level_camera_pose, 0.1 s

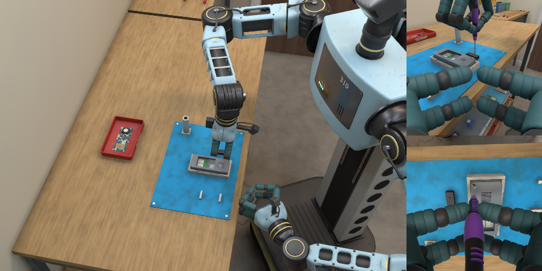R 59 1053 776, -2 100 0, -21 0 -98, 3, tips 18 -10 107, 19 9 108, -19 5 109, -19 -4 109. L 134 1059 647, -42 12 90, 91 0 42, 3, tips 19 10 109, 19 -10 109, -19 -10 109, -19 10 109. Base. Camera 1135, 0 79 62, 100 0 0
R515763444498600500479500402003t500500500i500500500m500500500r500500500 L533765412458512590591500542003t500500500i500500500m500500500r500500500 B500500500

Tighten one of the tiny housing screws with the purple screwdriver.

R515763444498600500479500402000t499510492i508485486m500482484r500518483 Lt500500499r500499500
